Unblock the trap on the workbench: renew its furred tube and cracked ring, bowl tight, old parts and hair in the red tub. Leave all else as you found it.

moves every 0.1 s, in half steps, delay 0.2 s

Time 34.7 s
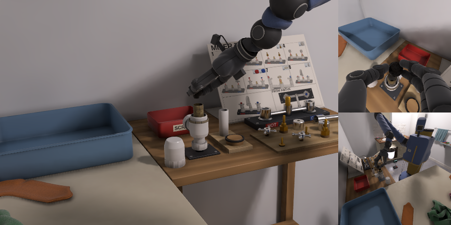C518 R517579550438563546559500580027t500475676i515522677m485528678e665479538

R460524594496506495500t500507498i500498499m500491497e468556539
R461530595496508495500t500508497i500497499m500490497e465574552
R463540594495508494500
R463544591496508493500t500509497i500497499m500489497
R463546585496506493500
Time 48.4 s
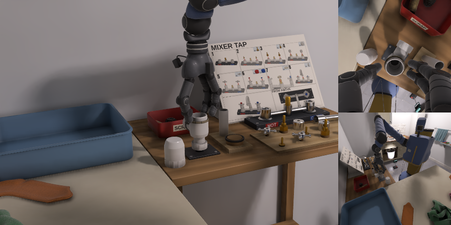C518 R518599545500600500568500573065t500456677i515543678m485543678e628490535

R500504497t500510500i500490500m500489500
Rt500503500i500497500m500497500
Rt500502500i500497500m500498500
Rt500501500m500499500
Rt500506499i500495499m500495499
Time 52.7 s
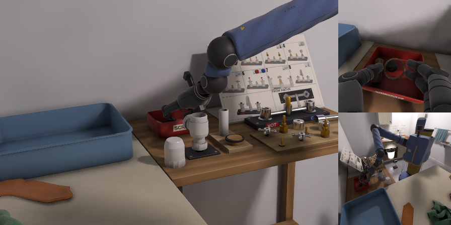C518 R504612594460557572587500549060t500458677i515541678m485540678e634511551

hold
hold
hold
hold
R500494497t500501500i500499500m500499500
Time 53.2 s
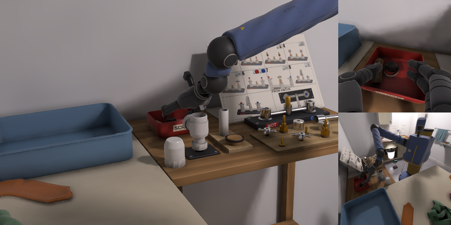C518 R504612594460557572587500549065t500456677i515543678m485543678e634511551

R500480497t500505500i500495500m500495500
R502462496
R509456492497498497500t500505500i500495500m500495500
R520456483495496494500t500505500i500495500m500495500
R539458471488494489500t500502500i500498500m500498500
R557460458480490483500t500506499i500495499m500496499
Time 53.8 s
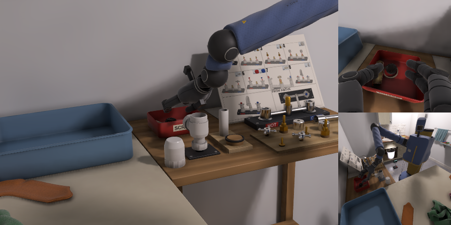C518 R505605593460558571587500550055t500461677i515538678m485538678e638506550

R568462451474486480500t500502500i500499500m500499500e575468501
R576468444473484478500t500505499i500496499m500496499e578472501
R580472443472484477500t500499500i500500501m500499500e578480504
R579478444470482478500e576488505
R571484448472482480500m500501501
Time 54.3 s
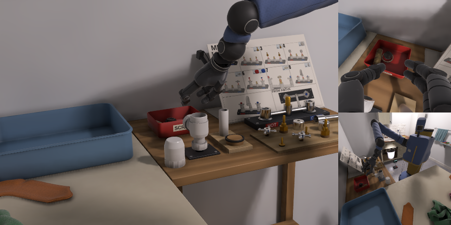C518 R522597581463576554580497560046t500466676i515534678m485534677e658498550

R565486453474484483500
R548488463481488487500i500500499
R531492475486492491500
R514496485
R505498493496500498500
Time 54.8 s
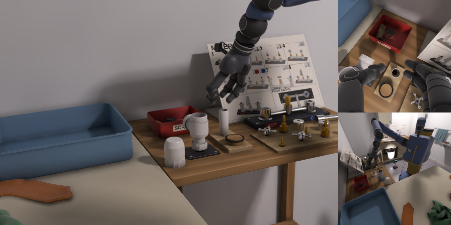C518 R538593569469589532571500570048t500464676i515535678m485535678e671496551

hold
hold
hold
R502512499t500503501i500496501m500495500
R503528500502500499500t500504501
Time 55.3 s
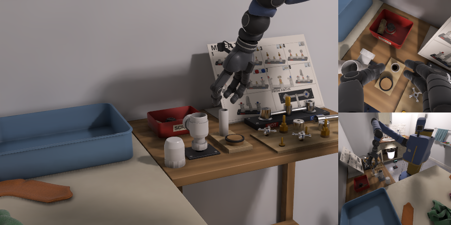C518 R540593568470591529571501571048t500464676i515535678m485535678e672497551

R504536502t500504500i500495500
R500534500t500503499i500498499m500497499e496516511
R500532497t500501500i500498500m500499500e495516510
R499524496t500504500i500496500m500496500e497516508
R500514497t500511500i500489500m500489500e501514507
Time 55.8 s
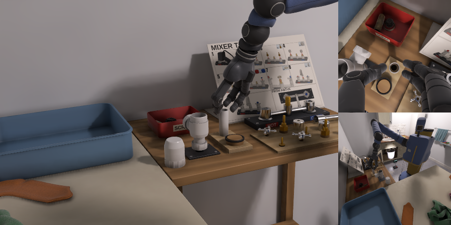C518 R540602569470591530571500571039t500469676i515530678m485530678e671500553

Rt500512500i500488500m500488500
R500498497t500502500i500498500m500498500
Rt500504499i500497499m500498499
Rt500507497i500495498m500496498
Rt500510496i500493497m500493497
